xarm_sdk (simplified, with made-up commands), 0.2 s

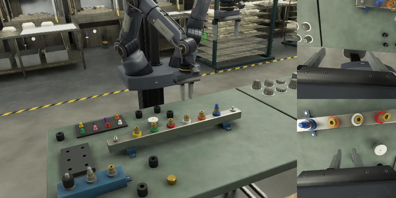R 507 -63 968, 1 -1 -100, 0 -100 1, 27. L 395 208 1185, 0 0 -100, 0 -100 0, 110. Base. Camera 1429 -552 1437, -86 29 -41, 34 94 -7
right.set_servo_cartesian([506.6, -62.8, 967.6, 179.7, -0.4, -0.1])
right.set_gripper_position(207)
left.set_servo_cartesian([394.7, 207.8, 1185.2, 179.9, 0.2, 0.0])
left.set_gripper_position(850)
base.move(0.0, 0.0, 0.0)

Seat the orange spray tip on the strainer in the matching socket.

right.set_servo_cartesian([476.0, -107.4, 962.9, 179.7, 0.1, -0.1])
left.set_servo_cartesian([394.7, 207.6, 1185.3, 180.0, 0.1, 0.0])
